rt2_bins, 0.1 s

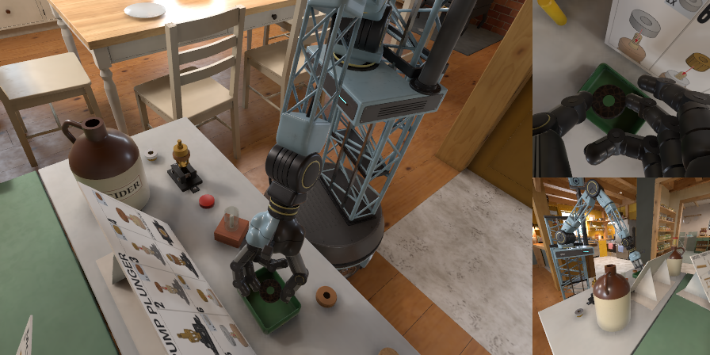R 554 547 85, 28 34 -90, 76 -65 -1, 43, tips 0 -52 176, 30 30 178, 0 14 179, -30 -25 119. Camera 710 849 767, -29 -63 -72, -94 34 7

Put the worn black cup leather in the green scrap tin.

0 130 128 122 128 128 127 208 128 128 128 128 128 128 128 128 128 128 128 128
